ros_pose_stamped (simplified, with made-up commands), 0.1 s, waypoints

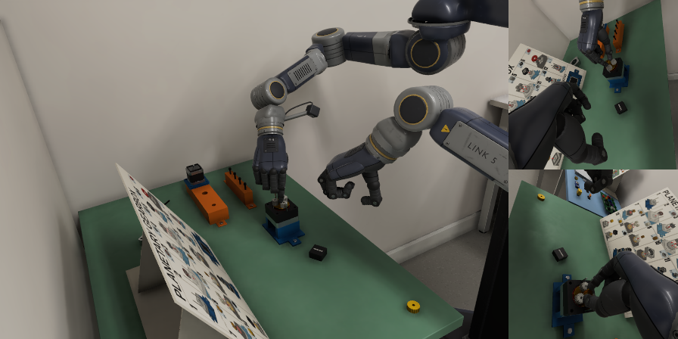R 479 -254 104, 1 4 -100, 50 87 4, 0, tips 15 35 125, 16 57 126, 6 43 67, -10 41 60, -22 40 54. L 433 -59 171, 0 0 -100, -57 82 0, 27, tips 16 -18 107, 16 -76 108, 6 -44 74, -10 -40 66, -22 -39 60. Base. Camera 846 462 607, -35 -81 -47, -90 44 -9
right_pose: {position: {x: 0.4786, y: -0.2541, z: 0.1045}, orientation: {x: -0.258, y: -0.966, z: -0.019, w: 0.001}}
right_gripper: {position: 0.0005}
right_thumb: {thumb_x: 0.0151, thumb_y: 0.0347, thumb_z: 0.1247}
right_index: {index_x: 0.0158, index_y: 0.0570, index_z: 0.1264}
right_middle: {middle_x: 0.0065, middle_y: 0.0433, middle_z: 0.0674}
right_ring: {ring_x: -0.0100, ring_y: 0.0412, ring_z: 0.0602}
right_little: {little_x: -0.0218, little_y: 0.0404, little_z: 0.0540}
left_pose: {position: {x: 0.4333, y: -0.0593, z: 0.1709}, orientation: {x: -0.300, y: 0.954, z: -0.001, w: 0.001}}
left_gripper: {position: 0.0270}
left_thumb: {thumb_x: 0.0159, thumb_y: -0.0177, thumb_z: 0.1067}
left_index: {index_x: 0.0163, index_y: -0.0756, index_z: 0.1078}
left_middle: {middle_x: 0.0063, middle_y: -0.0438, middle_z: 0.0739}
left_ring: {ring_x: -0.0101, ring_y: -0.0400, ring_z: 0.0659}
left_little: {little_x: -0.0217, little_y: -0.0387, little_z: 0.0597}
base: {forward: 0.0000, left: 0.0000, turn_left: 0.000}

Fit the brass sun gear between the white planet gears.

right_pose: {position: {x: 0.4785, y: -0.2544, z: 0.1030}, orientation: {x: -0.258, y: -0.966, z: -0.018, w: 0.000}}
right_gripper: {position: 0.0092}
right_thumb: {thumb_x: 0.0151, thumb_y: 0.0280, thumb_z: 0.1245}
right_index: {index_x: 0.0148, index_y: 0.0641, index_z: 0.1259}
right_middle: {middle_x: 0.0065, middle_y: 0.0433, middle_z: 0.0683}
right_ring: {ring_x: -0.0102, ring_y: 0.0404, ring_z: 0.0609}
right_little: {little_x: -0.0216, little_y: 0.0404, little_z: 0.0550}
left_pose: {position: {x: 0.4330, y: -0.0596, z: 0.1711}, orientation: {x: -0.306, y: 0.952, z: 0.000, w: 0.002}}
left_gripper: {position: 0.0278}
left_thumb: {thumb_x: 0.0159, thumb_y: -0.0176, thumb_z: 0.1067}
left_middle: {middle_x: 0.0063, middle_y: -0.0438, middle_z: 0.0740}
left_ring: {ring_x: -0.0102, ring_y: -0.0401, ring_z: 0.0657}
left_little: {little_x: -0.0214, little_y: -0.0387, little_z: 0.0598}
base: {forward: 0.0000, left: 0.0001, turn_left: 0.000}
